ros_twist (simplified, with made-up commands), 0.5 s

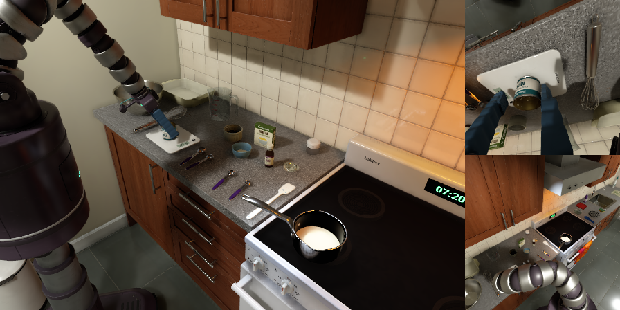R 403 428 46, 41 16 -90, -35 94 1, 85. Camera 430 -802 688, 17 82 -55, 98 -21 0

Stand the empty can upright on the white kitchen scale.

twist: {linear: {x: -0.064, y: -0.017, z: 0.135}, angular: {x: 0.00, y: 0.00, z: 0.00}}
gripper: {position: 0.105}
